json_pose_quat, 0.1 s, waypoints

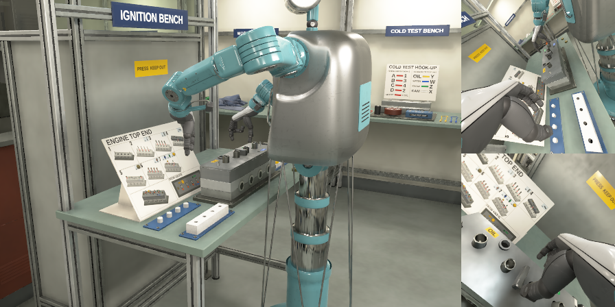R 321 -50 203, 0 0 -100, 100 0 0, 41, tips 15 8 125, 15 85 126, 6 44 74. L 273 398 263, 0 0 -100, -50 86 0, 41, tips 15 -19 125, 24 -75 125, 6 -75 125. Base. Camera -441 1443 572, 46 -85 -25, -88 -48 0
{"right": {"position": [0.321, -0.050, 0.203], "rotation": [0.000, 0.707, 0.707, 0.001], "gripper": 0.041, "thumb": [0.015, 0.008, 0.125], "index": [0.015, 0.085, 0.126], "middle": [0.006, 0.044, 0.074]}, "left": {"position": [0.273, 0.398, 0.263], "rotation": [0.001, -0.260, 0.966, -0.002], "gripper": 0.041, "thumb": [0.015, -0.019, 0.125], "index": [0.024, -0.075, 0.125], "middle": [0.006, -0.075, 0.125]}, "base": [0.000, 0.000, 0.000]}

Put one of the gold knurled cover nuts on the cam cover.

{"right": {"rotation": [0.001, 0.707, 0.707, 0.000], "thumb": [0.015, 0.007, 0.125]}, "left": {"rotation": [-0.001, -0.260, 0.966, 0.000], "gripper": 0.042, "thumb": [0.015, -0.018, 0.125]}}
